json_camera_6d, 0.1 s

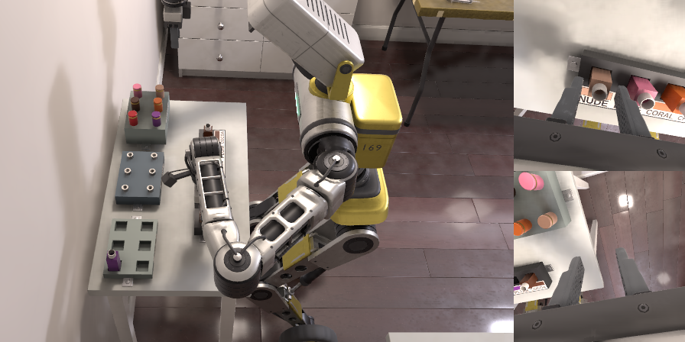R -232 -378 1536, -8 64 76, -3 -77 64, 40. L -126 91 1322, -8 64 76, -3 -77 64, 40. Base. Camera 1153, 8 -64 -76
{"right": {"position": [-0.232, -0.378, 1.536], "rotation": [-0.997, -0.027, -0.078, -0.030, -0.767, 0.640], "gripper": 0.040}, "left": {"position": [-0.126, 0.091, 1.322], "rotation": [-0.996, -0.023, -0.081, -0.034, -0.767, 0.641], "gripper": 0.040}, "base": [0.000, 0.000, 0.000]}

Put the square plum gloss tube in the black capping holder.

{"right": {"position": [-0.232, -0.377, 1.536], "rotation": [-0.997, -0.027, -0.078, -0.029, -0.768, 0.640], "gripper": 0.040}, "left": {"position": [-0.139, 0.072, 1.282], "rotation": [-0.997, -0.022, -0.080, -0.035, -0.766, 0.642], "gripper": 0.040}, "base": [0.000, 0.000, 0.000]}
